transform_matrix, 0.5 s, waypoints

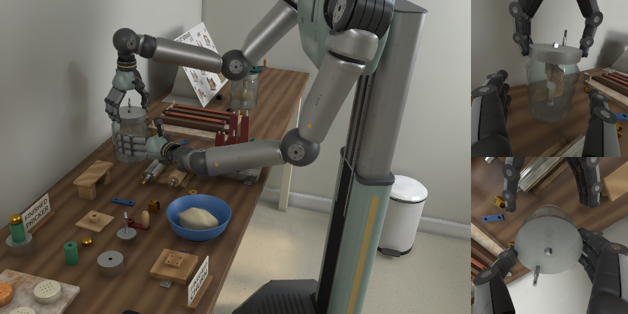R 641 -174 162, 0 -1 -100, 79 61 -1, 99, tips 0 -60 145, 23 52 147, 0 57 147, -23 52 147. L 600 -114 101, 61 -79 -8, -79 -61 1, 126, tips 0 76 145, 23 -74 147, 0 -74 147, -23 -74 147. Base. Camera 475 1311 792, -11 -88 -47, -99 10 6
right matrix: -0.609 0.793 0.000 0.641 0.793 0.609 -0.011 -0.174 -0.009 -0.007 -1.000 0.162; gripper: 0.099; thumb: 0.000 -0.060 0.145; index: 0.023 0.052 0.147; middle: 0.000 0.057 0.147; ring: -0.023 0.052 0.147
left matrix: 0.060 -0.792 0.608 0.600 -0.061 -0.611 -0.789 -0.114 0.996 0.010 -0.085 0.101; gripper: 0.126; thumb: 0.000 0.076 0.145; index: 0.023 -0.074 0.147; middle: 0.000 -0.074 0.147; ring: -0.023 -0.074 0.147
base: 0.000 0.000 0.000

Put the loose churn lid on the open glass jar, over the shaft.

right matrix: -0.048 0.999 -0.004 0.641 0.999 0.048 -0.008 -0.175 -0.008 -0.004 -1.000 0.159; gripper: 0.085; thumb: 0.000 -0.033 0.145; index: 0.023 0.037 0.147; middle: 0.000 0.043 0.148; ring: -0.023 0.038 0.147
left matrix: 0.060 -0.793 0.606 0.601 -0.065 -0.609 -0.791 -0.115 0.996 0.008 -0.088 0.100
